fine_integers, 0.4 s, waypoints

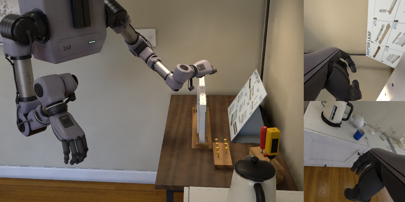R 369 -288 306, -13 -5 -99, 99 -1 -13, 44, tips 15 17 124, 23 76 125, 5 77 126, -13 77 121, -34 76 109. L 253 669 302, -38 81 -45, -72 -57 -41, 9, tips 16 -30 108, 22 -63 110, 5 -43 74, -11 -40 66, -27 -38 59. Base. Camera 1177 -817 853, -62 69 -37, 76 65 -3
36937,-28834,30623,-21820,-21760,1943,4427,1539,1741,12406,2314,7632,12534,500,7705,12565,-1345,7681,12127,-3421,7629,10888,25257,66890,30198,-20623,6986,9273,867,1571,-2954,10806,2233,-6300,10972,500,-4343,7395,-1131,-4003,6569,-2706,-3766,5914,0,0,0

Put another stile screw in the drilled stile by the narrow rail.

36918,-28836,30614,-21805,-21754,1931,4402,1536,1716,12406,2341,7669,12532,500,7761,12562,-1368,7677,12122,-3397,7561,10887,30020,61842,27572,-22785,7674,7477,908,1587,-2902,10814,2241,-6224,10973,500,-4344,7406,-1136,-4012,6540,-2710,-3766,5922,5,9,2
